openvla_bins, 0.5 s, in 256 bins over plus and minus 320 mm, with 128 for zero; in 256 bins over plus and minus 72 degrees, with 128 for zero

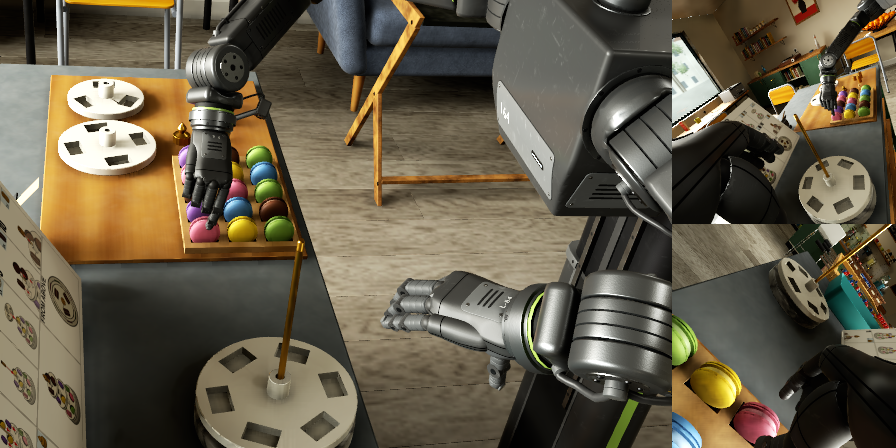R -182 -17 1279, -28 80 53, 22 59 -78, 24, tips 13 14 105, 13 64 105, 5 37 62, -8 34 56, -18 33 50. L 100 100 772, -17 55 82, 74 62 -26, 81, tips 13 10 103, 18 -89 104, 3 -90 105, -11 -90 102, -24 -88 86. Base. Camera 804, 14 -81 -57

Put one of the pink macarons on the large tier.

127 132 130 128 128 128 51 128 128 128 128 128 128 128 128 128 128 128 128 128 128 128 128 128 128 128 128 128 255 128 128 128 128 128 128 128 128 128 128 128 128 128 128 128 128 128 128
